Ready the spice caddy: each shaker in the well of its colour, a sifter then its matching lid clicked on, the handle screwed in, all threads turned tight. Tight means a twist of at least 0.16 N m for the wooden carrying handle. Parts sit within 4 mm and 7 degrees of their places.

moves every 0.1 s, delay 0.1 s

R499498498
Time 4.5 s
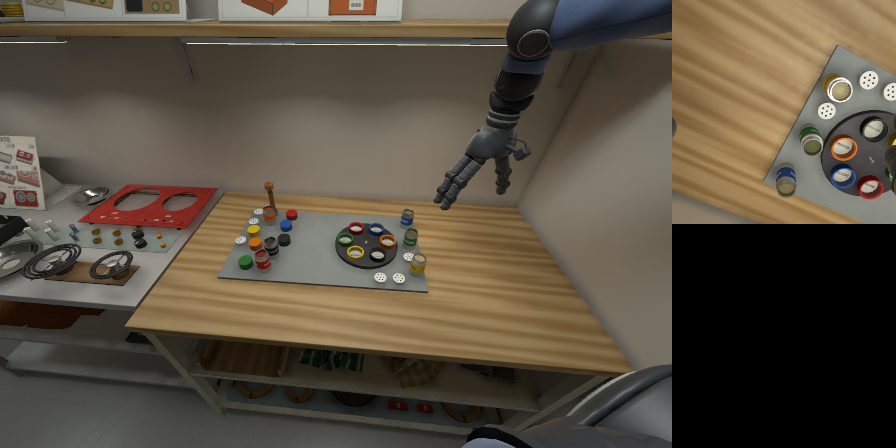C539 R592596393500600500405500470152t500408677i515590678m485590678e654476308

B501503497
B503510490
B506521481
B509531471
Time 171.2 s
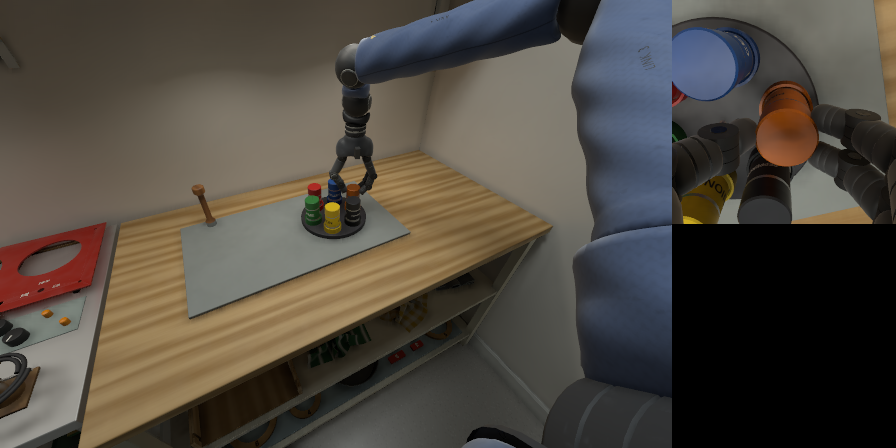C539 R517616436500600500599500513035t500470675i515528677m485528677e599499369

hold
R499500498t500512497i500491498m500491498
R499499498t500501500i500499500m500499500
R499498498t500499500i500501500m500501500
R499495499t500498500i500503500m500503500
R498487499t500497500i500504500m500504500
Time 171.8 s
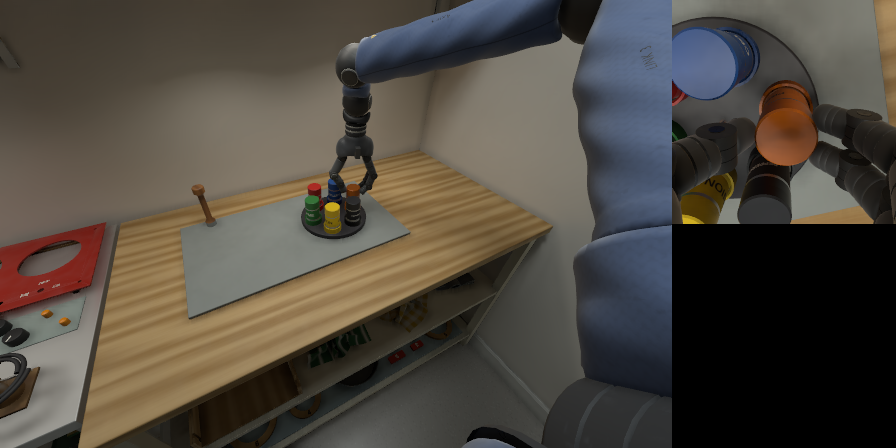C539 R517616435500600500599500513041t500467676i515531678m485531678e599498369

R495478498500501500500t500492500i500509500m500509500
R484474496500506500500t500483500i500516500m500516500
R471476494500511499500t500486500
R462485493500516499500e471496507
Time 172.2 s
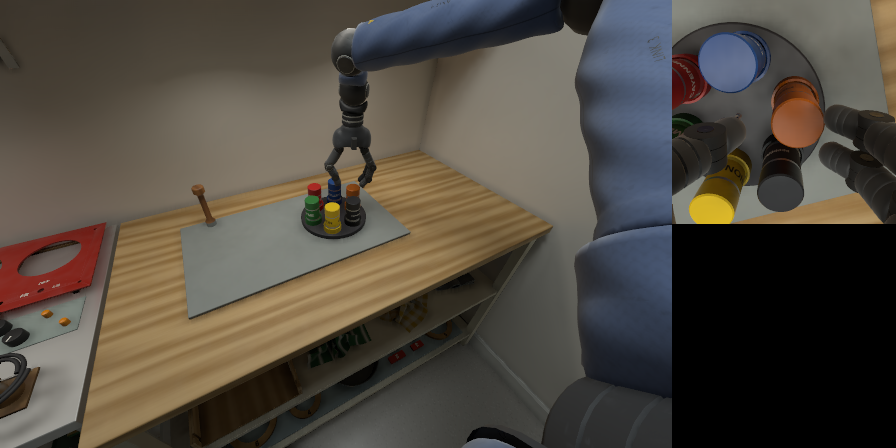C539 R511607434500600500600500506067t500454676i515544678m485544678e595495368

R458493493500518500500
R457498493500519500500
R459499493500520500500t500499501
R457499492500520500500
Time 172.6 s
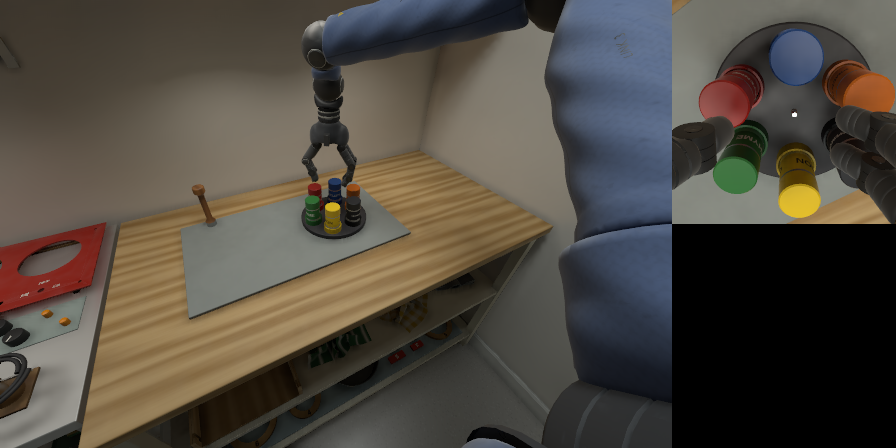C539 R494606432500600500598500478073t500451676i515547678m485547678e583495372

R458498492500520500500
R457499492500519500500e466506508
R457499492500519500500e464499504
R458498492500519500500e462495501
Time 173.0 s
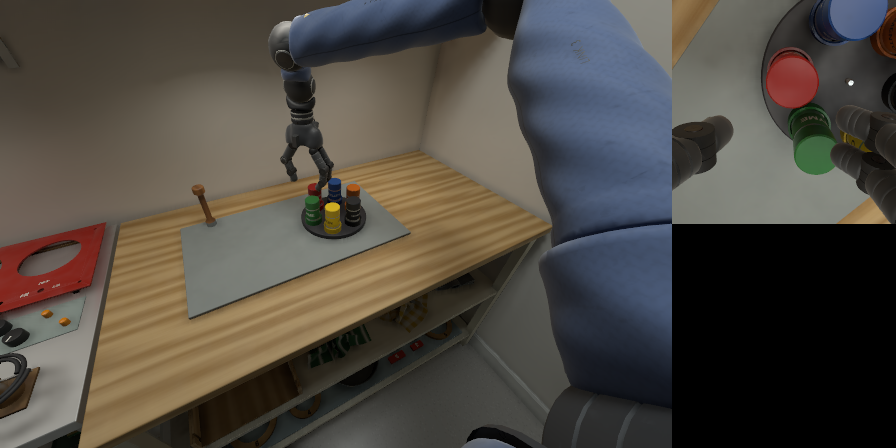C539 R477606429500600500588499452074t500451677i515547678m485547678e569496374

R457498492501520500500e463500502
R458499493501520500500e465507504
R458499493500520501500e465509504
R458499492500519501500e462502499
